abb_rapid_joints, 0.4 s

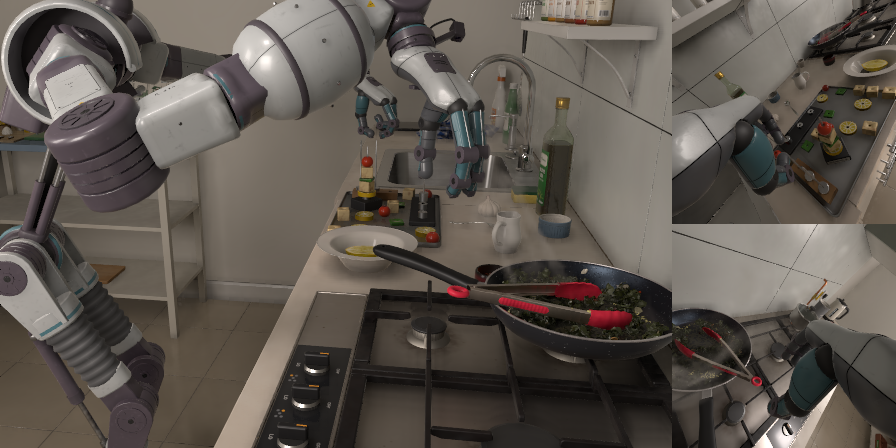R joints 75 74 -32 102 43 -115 80, 627 -656 269, -3 -1 -100, 25 -97 1, 76, tips 21 10 153, 30 106 155, 5 106 155. L joints 90 56 -64 110 81 -59 5, 710 154 161, 3 -10 -99, -68 73 -9, 7, tips 24 -39 133, 26 -78 136, 9 -54 93. Torso joints 490. Base. Camera 355 -1470 480, 14 94 -32, 99 -15 0
T_ROB_R: MoveAbsJ [74.8,73.7,-31.5,102.2,43.3,-115.1,79.6], vmax, fine, tool0;
T_ROB_R: g_MoveTo 76.3;
T_ROB_R: Set_thumb [21.5,9.6,153.3];
T_ROB_R: Set_index [29.6,106.1,154.7];
T_ROB_R: Set_middle [5.3,106.5,154.5];
T_ROB_L: MoveAbsJ [90.3,55.6,-64.1,109.9,80.9,-59.2,4.9], vmax, fine, tool0;
T_ROB_L: g_MoveTo 6.7;
T_ROB_L: Set_thumb [24.2,-38.9,133.5];
T_ROB_L: Set_index [26.4,-77.9,135.5];
T_ROB_L: Set_middle [8.7,-54.2,93.3];
Set_torso [490.2];
Set_base [0.0,0.0,0.0];

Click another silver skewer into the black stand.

T_ROB_R: MoveAbsJ [74.9,73.7,-31.5,102.2,43.4,-115.1,79.6], vmax, fine, tool0;
T_ROB_R: g_MoveTo 76.5;
T_ROB_R: Set_thumb [21.5,9.7,153.3];
T_ROB_R: Set_index [29.9,106.7,154.7];
T_ROB_R: Set_middle [5.4,105.7,154.7];
T_ROB_L: MoveAbsJ [87.7,55.6,-65.0,109.3,79.6,-56.5,4.0], vmax, fine, tool0;
T_ROB_L: g_MoveTo 0.0;
T_ROB_L: Set_thumb [24.3,-44.6,133.5];
T_ROB_L: Set_index [26.4,-72.9,135.5];
T_ROB_L: Set_middle [8.7,-54.7,93.2];
Set_base [0.1,0.0,0.0];
